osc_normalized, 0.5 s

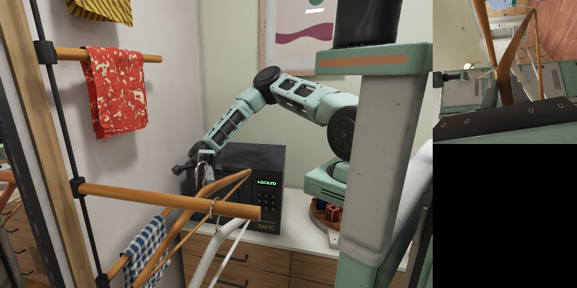R 477 115 112, -84 54 -2, 9 11 -99, 29. Camera 66 432 388, 73 -61 -30, -65 -76 -4

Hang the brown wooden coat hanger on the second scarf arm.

[-0.168, 0.207, -0.052, 0.192, 0.222, 0.285, 0.60]
